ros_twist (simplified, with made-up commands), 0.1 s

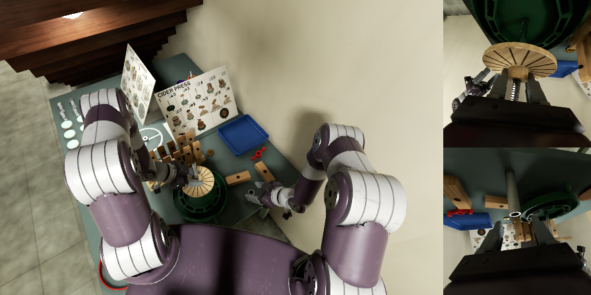R 379 -50 150, 33 62 -71, -88 47 0, 60. L 365 181 208, 33 -62 -71, 88 48 -1, 38. Base. Camera 13 15 974, 56 11 -82, 19 -98 0

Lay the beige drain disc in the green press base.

right_twist: {linear: {x: 0.000, y: 0.000, z: 0.000}, angular: {x: 0.00, y: 0.00, z: 0.00}}
right_gripper: {position: 0.060}
left_twist: {linear: {x: -0.004, y: 0.000, z: -0.223}, angular: {x: 0.00, y: 0.00, z: 0.00}}
left_gripper: {position: 0.000}
cmd_vel: {linear: {x: 0.000, y: 0.000}, angular: {z: 0.00}}
